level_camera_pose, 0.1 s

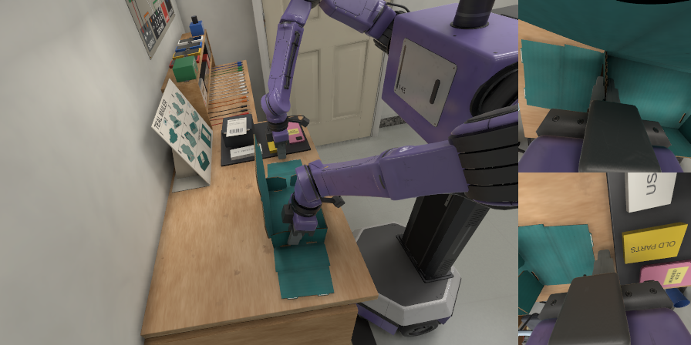R -13 623 761, -1 100 0, -13 0 99, 0. L -5 619 407, -28 96 -3, -7 1 100, 7. Base. Camera 642, -10 67 73, 99 15 0
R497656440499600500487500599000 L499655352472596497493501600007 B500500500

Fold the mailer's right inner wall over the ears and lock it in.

R496656440500600500487500599000 L499658351473596498493500600005
